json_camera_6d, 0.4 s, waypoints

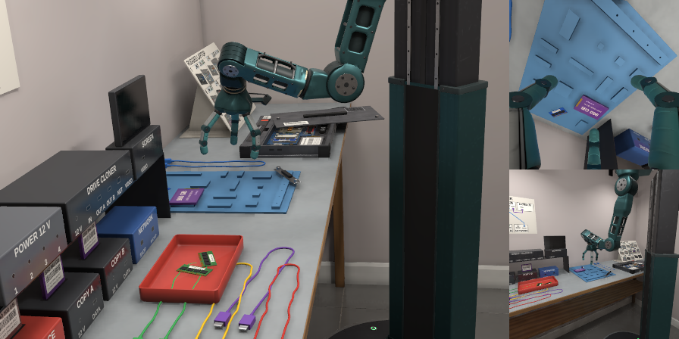R -60 -56 1691, -7 95 31, -8 30 -95, 124, tips 0 -70 153, 61 35 153, -61 35 153. Base. Camera 602, -6 -95 -31
{"arm": {"position": [-0.060, -0.056, 1.691], "rotation": [0.994, 0.091, -0.055, -0.080, 0.302, -0.950], "gripper": 0.124, "thumb": [0.000, -0.070, 0.153], "index": [0.061, 0.035, 0.153], "middle": [-0.061, 0.035, 0.153]}, "base": [0.000, 0.000, 0.000]}

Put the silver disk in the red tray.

{"arm": {"position": [-0.006, -0.094, 1.843], "rotation": [0.908, 0.243, -0.341, -0.400, 0.261, -0.879], "gripper": 0.124, "thumb": [0.000, -0.071, 0.153], "index": [0.062, 0.036, 0.152], "middle": [-0.061, 0.035, 0.153]}, "base": [0.000, 0.000, -0.001]}
